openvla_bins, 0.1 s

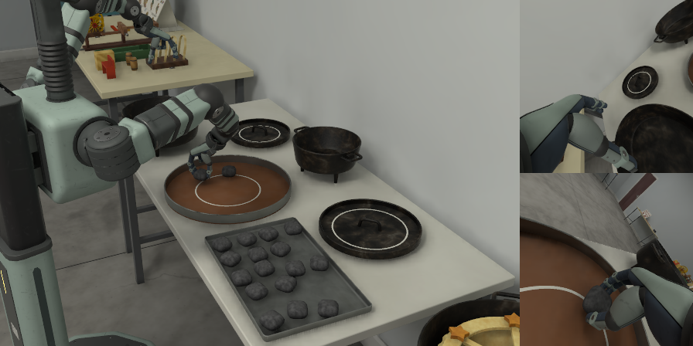R -186 -2 1942, 0 89 46, -86 -23 45, 39, tips 13 11 105, 20 63 105, 5 63 105, -8 36 47. L -325 -386 2056, 1 89 46, -77 30 -56, 81, tips 13 11 103, 20 -89 104, 5 -89 105, -9 -34 56. Base. Camera 1675, 0 -89 -46

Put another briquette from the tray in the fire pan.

128 131 130 128 128 128 76 128 127 128 128 129 128 128 128 128 128 128 128 128 128 128 128 128 128 255 128 128 128 128 128 128 128 128 128 128 128 128 128 128 128
